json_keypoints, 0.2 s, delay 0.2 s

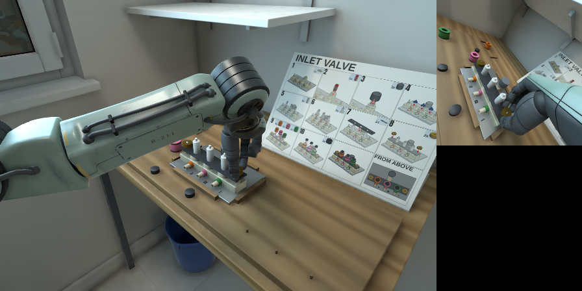R 315 -441 91, 2 -1 -100, 95 -32 2, 19, tips 20 36 149, 31 74 151, 8 74 150, -13 48 79. Base. Camera -176 -351 448, 85 -8 -52, -11 -99 -2
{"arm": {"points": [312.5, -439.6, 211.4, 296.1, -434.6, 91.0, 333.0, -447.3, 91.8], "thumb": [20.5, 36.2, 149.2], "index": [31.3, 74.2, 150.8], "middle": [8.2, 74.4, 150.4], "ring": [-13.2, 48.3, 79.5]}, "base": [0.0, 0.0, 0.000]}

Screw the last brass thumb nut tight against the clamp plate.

{"arm": {"points": [312.9, -439.1, 210.9, 304.2, -435.5, 90.8, 325.0, -444.7, 91.1], "thumb": [20.2, 50.2, 144.6], "index": [30.1, 67.1, 148.0], "middle": [8.2, 69.8, 147.8], "ring": [-13.2, 48.3, 75.5]}, "base": [-0.1, 0.0, -0.001]}
